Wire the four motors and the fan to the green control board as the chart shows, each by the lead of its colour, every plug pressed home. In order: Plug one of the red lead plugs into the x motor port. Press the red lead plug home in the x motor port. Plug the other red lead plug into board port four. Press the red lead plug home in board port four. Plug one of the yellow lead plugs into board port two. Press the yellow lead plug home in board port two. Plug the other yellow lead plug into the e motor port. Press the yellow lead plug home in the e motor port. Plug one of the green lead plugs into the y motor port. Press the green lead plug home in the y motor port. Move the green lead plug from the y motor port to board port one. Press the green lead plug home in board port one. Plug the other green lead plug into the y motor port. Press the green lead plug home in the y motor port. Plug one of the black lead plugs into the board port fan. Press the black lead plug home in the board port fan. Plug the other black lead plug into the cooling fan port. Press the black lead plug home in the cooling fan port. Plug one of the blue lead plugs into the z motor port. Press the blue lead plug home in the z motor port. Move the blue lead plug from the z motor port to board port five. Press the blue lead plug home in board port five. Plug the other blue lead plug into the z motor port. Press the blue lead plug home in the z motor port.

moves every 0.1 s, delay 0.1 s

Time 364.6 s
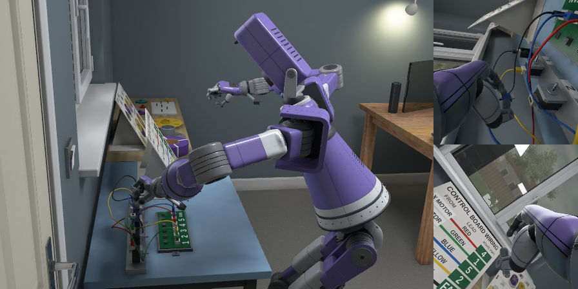C519 R496628759432570523427438471014t517527606i517567608m507543574r490540566e618596748 L431683621422563504513522403005t518467607i518441608m506455563r490457556e498615539

L501511500t499489494i502511494m500500499r500499499
Lt499491495i502509495
hold
hold
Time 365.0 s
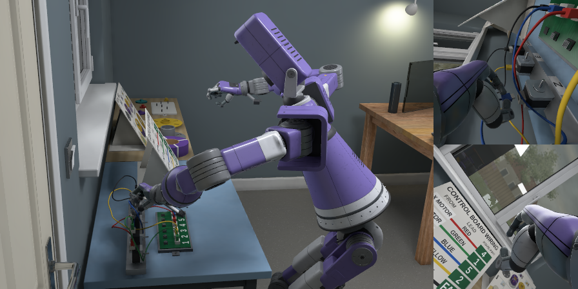C519 R496628759432570523427438471014t517527606i517567608m507543574r490540566e618596748 L431688620422563502514521403005t518467607i518441609m506455562r490456555e497619540

hold
L500501500498502502500
L501502500496503504500
L501503500495503505500
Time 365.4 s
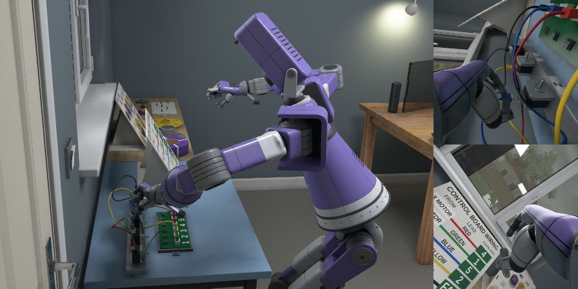C519 R496628759432570523427438471014t517527606i517567608m507543574r490540566e618596748 L431688620422563502514521403005t517467606i518441609m506455562r490456555e497619540

L501502500496503504500
L500501500
L500500499499501501500
hold
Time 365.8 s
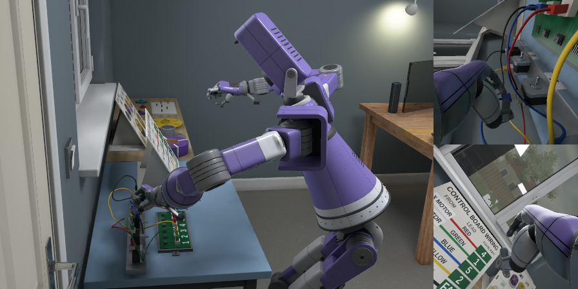C519 R496628759432570523427438471014t517527606i517567608m507543574r490540566e618596748 L431689620418558503508516402005t517467606i518441609m506455562r490456555e497620540

L500500500
hold
L499501500501500500500
L499502500502499499500
L500502500
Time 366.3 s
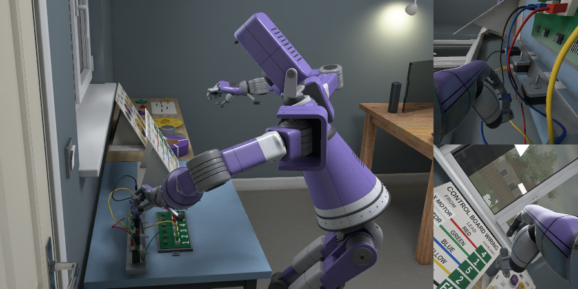C519 R496628759432570523427438471014t517527606i517567608m507543574r490540566e618596748 L431689620418557503508516402005t517467606i518441609m506455562r490456555e497620540

L500502500
L500503500
L500503500
L500503500
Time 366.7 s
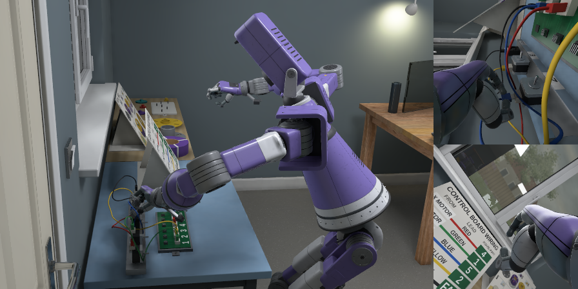C519 R496628759432570523427438471014t517527606i517567608m507543574r490540566e618596748 L431690620419558503509517402005t517467606i518440609m506455562r490456555e497621540

Lt502490495i502511493m500500501r500500501
Lt502489494i502513492
L501502500t503487493i503515491
Lt503485492i504516490
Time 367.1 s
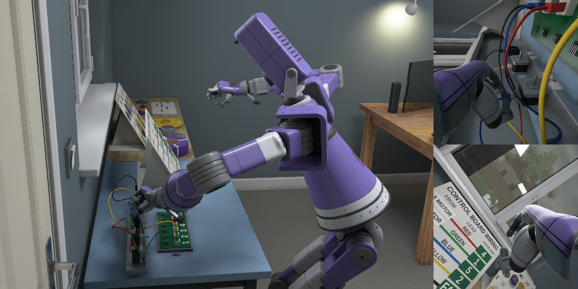C519 R496628759432570523427438471014t517527606i517567608m507543574r490540566e618596748 L431690620419558503509517402005t517467606i518440609m506455562r490456555e497621540

Lt502483491i504518489
L502502501t502481489i504519487
hold
hold
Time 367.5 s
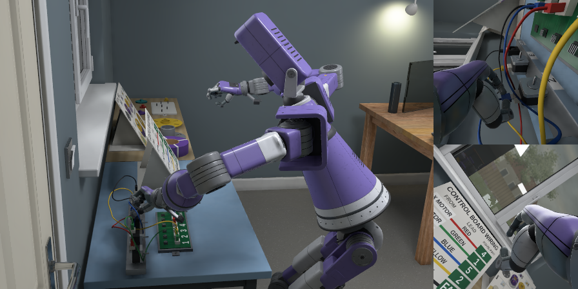C519 R496628759432570523427438471014t517527606i517567608m507543574r490540566e618596748 L431690620419558503509518402005t517467606i518441609m506455563r490456556e497621540

hold
L501501500
L502501499
L502502499
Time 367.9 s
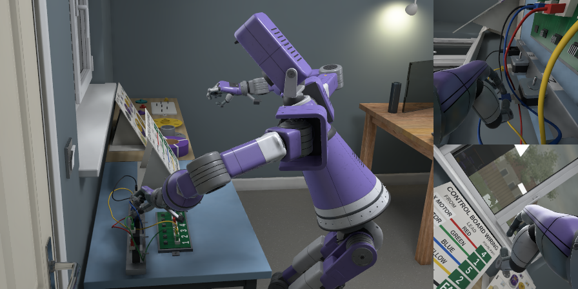C519 R496628759432570523427438471014t517527606i517567608m507543574r490540566e618596748 L431690620418558503509518402004t517467606i519441609m506455563r490456556e497621540

L502505500
L502506500
L502507501
L502508501
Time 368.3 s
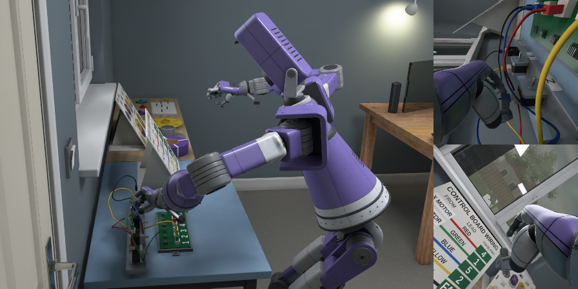C519 R496628759432570523427438471014t517527606i517567608m507543574r490540566e618596748 L431690620418558503509518402004t516466606i519440609m506455563r490456556e497622540

L502509501
L502508501
Lt507482490
hold
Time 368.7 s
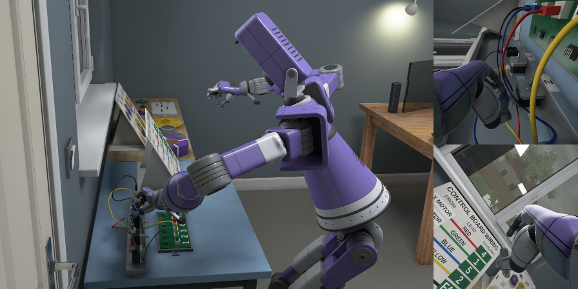C519 R496628759432570523427438471014t517527606i517567608m507543574r490540566e618596748 L432691621418558503509518402004t514466606i519440609m506455563r490456556e497623540

hold
hold
L501506501504500500500t507481489i504520486
L501506500507500501500t507480489i504521485
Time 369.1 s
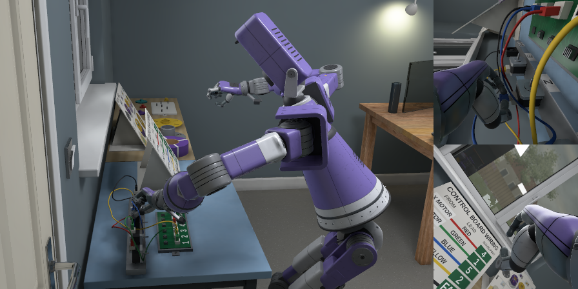C519 R496628759432570523427438471014t517527606i517567608m507543574r490540566e618596748 L432691621418558503509518402004t515466606i519440609m506455563r490456556e497623540

L501506500506501501500
L500505500503501500500t507479488
L500505501497500499500
L500505502492500498500e489487509
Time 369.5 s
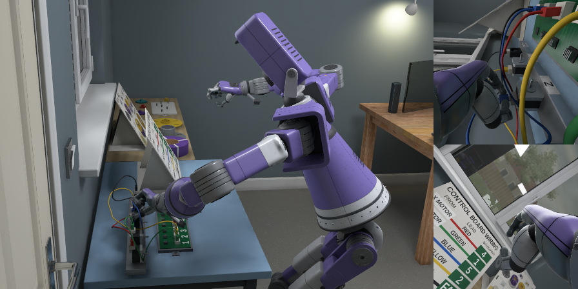C519 R496628759432570523427438471014t517527606i517567608m507543574r490540566e618596748 L432692620417556507508525404005t516467606i518441608m506455563r490456556e500627538

L500505503489500497500e487482511
L500505502490500497500e489486511
L500506501497500499500e496498505
L501506500503501500500e502507499
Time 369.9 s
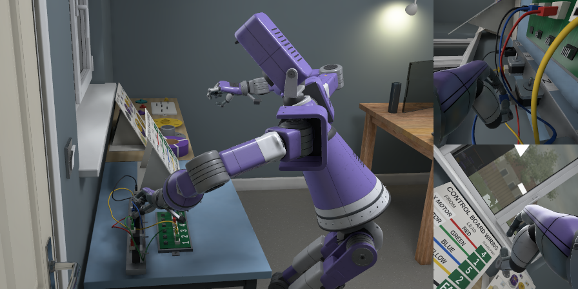C519 R496628759432570523427438471014t517527606i517567608m507543574r490540566e618596748 L432692621419558501509514401005t516467606i518441608m506455563r490456556e496620542

L501506500504501500500e505511496
L501505500503500500500
hold
hold
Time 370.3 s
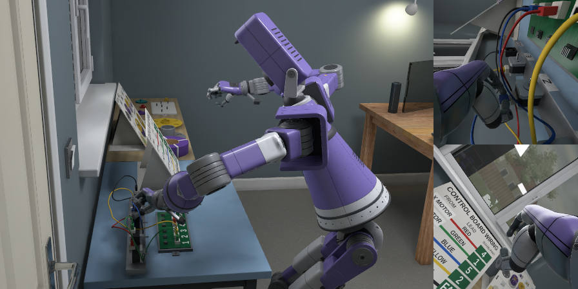C519 R496628759432570523427438471014t517527606i517567608m507543574r490540566e618596748 L432692620418558503509517402005t516467606i518441608m506455563r490456556e497623541

hold
L500503501t503489495i502511494
L500501500t499500500i500501500
Lt500501500i500499500
L499501500t500502500i500498500
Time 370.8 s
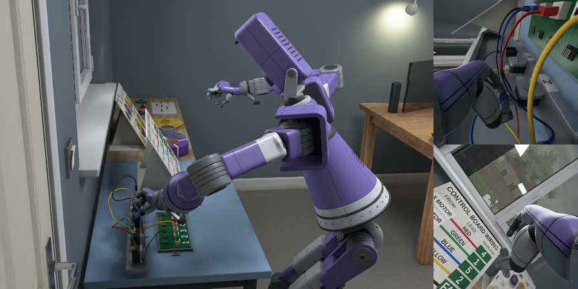C519 R496628759432570523427438471014t517527606i517567608m507543574r490540566e618596748 L432692621418558503509517402005t516467607i518441608m506455563r490456556e497623540

Lt501503500i500498500
Lt500503500i499497500
Lt500503500i499497500
L500499500t501501500i500497499m500501505r500502504
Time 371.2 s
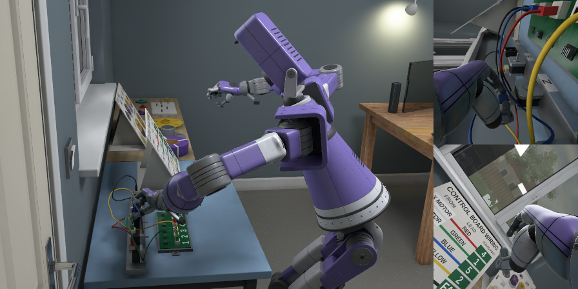C519 R496628759432570523427438471014t517527606i517567608m507543574r490540566e618596748 L432692621419558503509517402009t516470606i518438609m506455563r490456556e497623540

L499494500501500500500m500501506r500503506
L498489500502500500500m500500506r500503507
L497486500503500500500m500500506r500501505
L497487500m500501505r500500504
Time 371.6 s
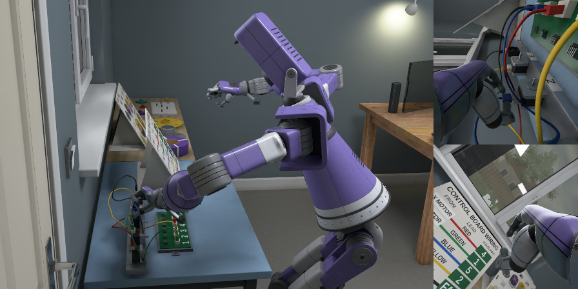C519 R496628759432570523427438471014t517527606i517567608m507543574r490540566e618596748 L431690621418558504509519402011t517471606i518435608m506456568r490459561e498622540

L497492500m500501504r500500503
hold
L500500500
hold
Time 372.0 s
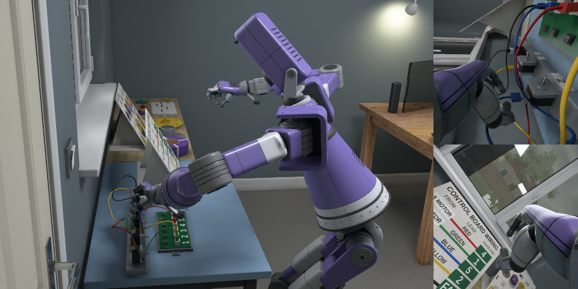C519 R496628759432570523427438471014t517527606i517567608m507543574r490540566e618596748 L430686621419558505509520402011t517471606i518435608m506457574r490460566e498621539

Lt500497500i500503500
L502500498t500495500i500505500
L503500497
L503500497i500505500
Li500505500
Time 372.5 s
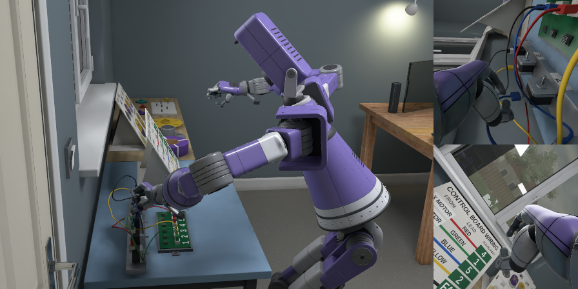C519 R496628759432570523427438471014t517527606i517567608m507543574r490540566e618596748 L431686620418558504509520402005t517467606i518439608m506457574r490460566e499621538

Lt500499500i500505500
Lt500498500i500505500
L500502501t500497500i500505500
L499503501t500497500i501505500
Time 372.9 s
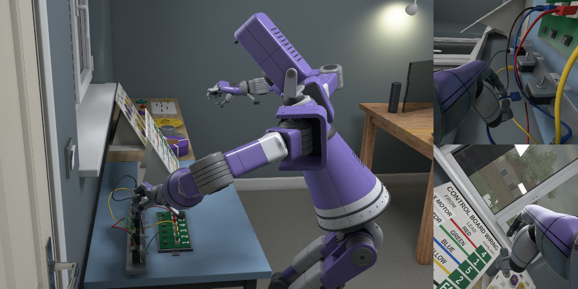C519 R496628759432570523427438471014t517527606i517567608m507543574r490540566e618596748 L431686620419558505509520402000t517465607i519445608m506457574r490460566e499621538

L499503501t500497500i501505499
L499504501t500497500i501505499
L500506501t501496500i501505498
L500507500t501495500i500502499
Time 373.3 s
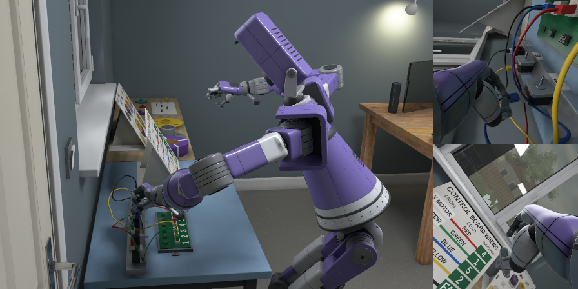C519 R496628759432570523427438471014t517527606i517567608m507543574r490540566e618596748 L431687620418558505509521403000t517463607i519449608m506457574r490460566e499621538

L501510499500500500500t501499499
L501512498t501497498i501505497m500500499r500500499
L501514498t502495496i502508495m500500497r500500497e499505502
L501513498
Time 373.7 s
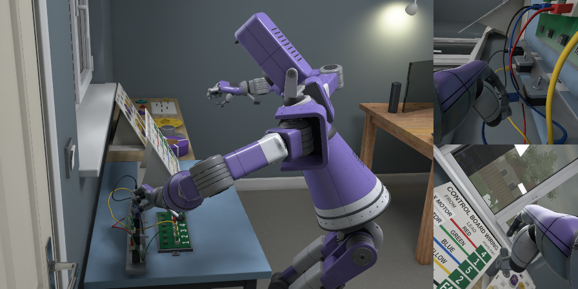C519 R496628759432570523427438471014t517527606i517567608m507543574r490540566e618596748 L431688620418557505509521403000t517461606i520448608m506457573r490460565e499623538

Lm500500497r500500497
Li498507498m500500497r500500497
Lm500500497
Lm500500497r500500497
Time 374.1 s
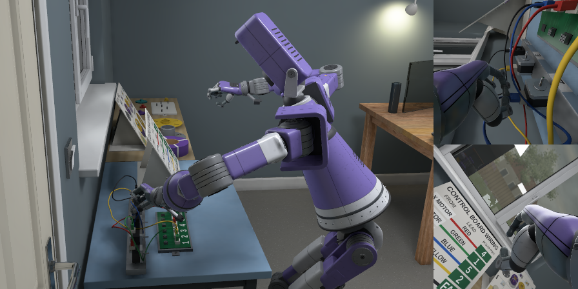C519 R496628760432570523427438471014t517527606i517567608m507543574r490540566e618596748 L430688621417556505509522403000t518461605i523449606m506457569r490460561e498623539

Lm500500497
Lm500500497r500499497
Lm500500497
Lr500499498
L503514495m500499498
